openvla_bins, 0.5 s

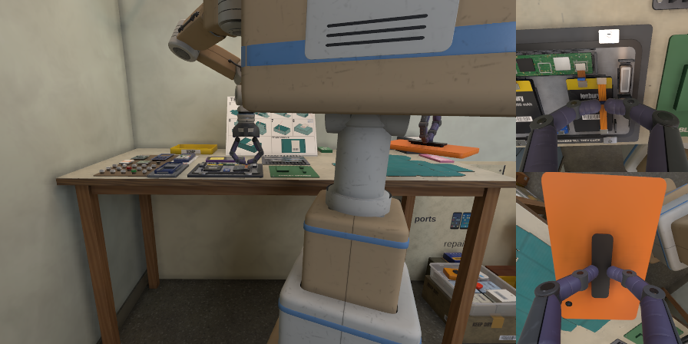R 488 -97 753, -1 97 25, -80 15 -58, 10, tips 0 -13 144, 0 14 145. L -41 -26 926, -1 97 25, 100 0 1, 3, tips 0 11 130, 0 -9 131. Base. Camera 1029, 1 -97 -25

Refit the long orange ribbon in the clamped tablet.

128 128 128 128 128 128 0 128 128 128 128 128 128 116 114 128 128 128 128 0 128 127 128 128 130 127 128 128 128
